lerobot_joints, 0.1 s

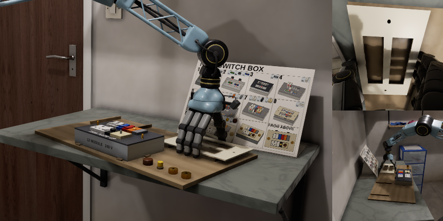R joints 21 69 -35 62 38 60 136, 746 -522 33, -1 1 -100, -97 22 1, 152, tips 0 -92 175, 30 85 178, 0 86 178, -30 85 178. Torso joints 529. Camera -355 -970 374, 86 46 -20, 48 -88 4
{"j1.pos": 20.8, "j2.pos": 68.8, "j3.pos": -34.7, "j4.pos": 62.2, "j5.pos": 37.7, "j6.pos": 59.9, "j7.pos": 136.4, "grip.pos": 100, "thumb_x.pos": 0.0, "thumb_y.pos": -92.5, "thumb_z.pos": 175.0, "index_x.pos": 30.3, "index_y.pos": 84.7, "index_z.pos": 177.6, "middle_x.pos": 0.0, "middle_y.pos": 85.7, "middle_z.pos": 178.2, "ring_x.pos": -30.3, "ring_y.pos": 85.2, "ring_z.pos": 177.9, "t1.pos": 528.8}

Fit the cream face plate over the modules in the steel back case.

{"j1.pos": 20.4, "j2.pos": 68.7, "j3.pos": -34.9, "j4.pos": 62.7, "j5.pos": 37.5, "j6.pos": 59.1, "j7.pos": 136.1, "grip.pos": 100, "thumb_x.pos": 0.0, "thumb_y.pos": -88.3, "thumb_z.pos": 177.0, "index_x.pos": 30.3, "index_y.pos": 81.9, "index_z.pos": 178.6, "middle_x.pos": 0.0, "middle_y.pos": 85.1, "middle_z.pos": 178.3, "ring_x.pos": -30.3, "ring_y.pos": 84.3, "ring_z.pos": 177.9, "t1.pos": 528.8}
